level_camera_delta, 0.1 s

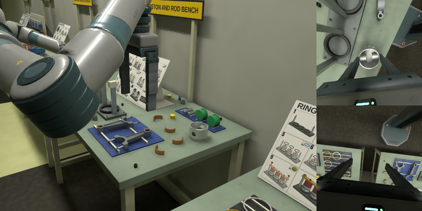R -52 253 672, 0 100 0, -53 0 85, 128. L -467 542 1426, 0 100 0, -47 0 -88, 76. Base. Camera 604, 0 38 92, 100 -1 0

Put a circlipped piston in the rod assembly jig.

R500500500 L500491500500500500490 B500500500
